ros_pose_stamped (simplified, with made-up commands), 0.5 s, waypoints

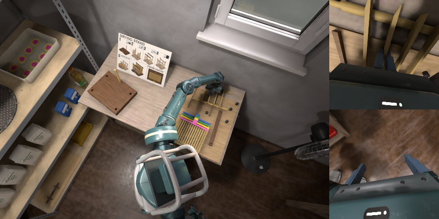R 277 -268 154, 52 11 -85, 48 -86 18, 110. L 471 566 527, -6 -12 -99, 87 -48 0, 8. Base. Camera 30 -8 1850, 5 35 -93, 99 -14 0
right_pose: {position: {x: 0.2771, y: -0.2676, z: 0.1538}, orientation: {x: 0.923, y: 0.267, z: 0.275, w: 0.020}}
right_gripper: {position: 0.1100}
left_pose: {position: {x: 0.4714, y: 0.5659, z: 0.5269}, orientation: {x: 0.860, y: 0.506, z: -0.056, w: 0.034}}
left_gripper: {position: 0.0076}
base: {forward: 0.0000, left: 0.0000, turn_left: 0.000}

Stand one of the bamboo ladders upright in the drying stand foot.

left_pose: {position: {x: 0.4725, y: 0.5131, z: 0.6057}, orientation: {x: 0.830, y: 0.543, z: -0.123, w: 0.036}}
left_gripper: {position: 0.0000}
